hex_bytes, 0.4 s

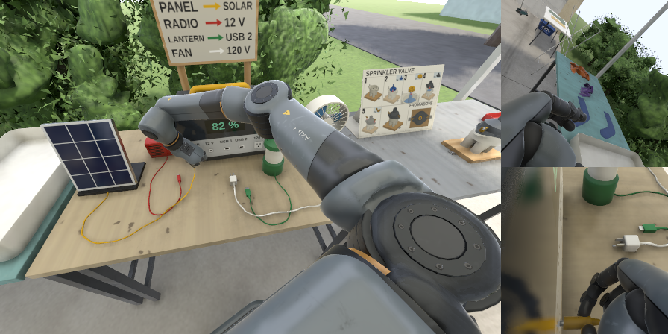R -221 488 515, -27 85 45, 88 41 -24, 0, tips 13 35 107, 25 54 110, 6 45 63, -14 43 56. L -555 121 -168, -16 25 95, 97 -15 21, 96, tips 17 13 122, 29 -106 124, 6 -107 125, -18 -107 121. Base. Head -32 46. Camera 540, 0 72 69, 100 0 0

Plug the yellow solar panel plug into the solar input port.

81E7E8821800800800FEE800800800800800800800800800800800800800800800800800800000800800800800800800800800800800800800800800800800800
